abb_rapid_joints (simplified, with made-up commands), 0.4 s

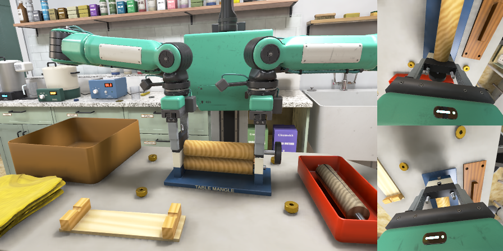R joints 103 35 -101 112 -81 83 -9, 517 -113 107, -1 0 -100, -99 11 1, 74. L joints 92 32 -88 107 -87 92 160, 537 88 108, -1 -1 -100, -99 10 0, 74. Torso joints 607. Base. Camera 1138 32 334, -94 -18 -29, -17 98 -5
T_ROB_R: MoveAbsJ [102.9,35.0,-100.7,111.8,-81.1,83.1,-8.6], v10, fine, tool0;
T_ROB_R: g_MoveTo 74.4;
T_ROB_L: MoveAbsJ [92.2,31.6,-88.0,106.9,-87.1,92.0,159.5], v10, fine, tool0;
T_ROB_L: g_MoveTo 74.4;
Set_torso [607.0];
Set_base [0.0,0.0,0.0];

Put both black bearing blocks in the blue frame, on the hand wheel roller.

T_ROB_R: MoveAbsJ [102.8,35.0,-100.6,111.5,-80.5,83.3,-8.9], v10, fine, tool0;
T_ROB_R: g_MoveTo 91.4;
T_ROB_L: MoveAbsJ [92.2,31.6,-88.0,106.8,-87.1,92.0,159.5], v10, fine, tool0;
T_ROB_L: g_MoveTo 91.4;
Set_base [0.0,-0.1,0.0];
